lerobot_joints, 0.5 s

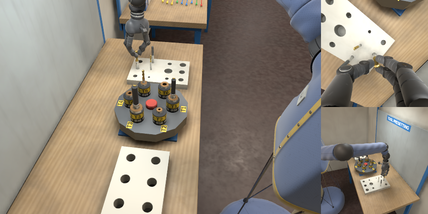R joints 121 41 -128 93 -68 21 94, 843 -356 128, 5 4 -100, 70 71 6, 1, tips 0 -11 176, 15 12 178, -15 13 178. Torso joints 614. Base. Camera 360 629 805, 25 -67 -70, -94 -34 0
{"j1.pos": 121.4, "j2.pos": 41.4, "j3.pos": -128.5, "j4.pos": 93.1, "j5.pos": -68.4, "j6.pos": 21.2, "j7.pos": 93.5, "grip.pos": 1, "thumb_x.pos": 0.0, "thumb_y.pos": -11.3, "thumb_z.pos": 176.3, "index_x.pos": 15.2, "index_y.pos": 11.8, "index_z.pos": 177.5, "middle_x.pos": -15.2, "middle_y.pos": 13.0, "middle_z.pos": 177.9, "t1.pos": 614.4, "forward.pos": 0.0, "left.pos": 0.0, "turn_left.pos": 0.0}

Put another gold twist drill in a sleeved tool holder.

{"j1.pos": 125.6, "j2.pos": 41.0, "j3.pos": -128.0, "j4.pos": 94.9, "j5.pos": -71.0, "j6.pos": 23.9, "j7.pos": 94.7, "grip.pos": 0, "thumb_x.pos": 0.0, "thumb_y.pos": -3.8, "thumb_z.pos": 173.3, "index_x.pos": 15.2, "index_y.pos": 7.9, "index_z.pos": 176.2, "middle_x.pos": -15.2, "middle_y.pos": 7.8, "middle_z.pos": 175.9, "t1.pos": 614.4, "forward.pos": 0.0, "left.pos": 0.0, "turn_left.pos": 0.0}
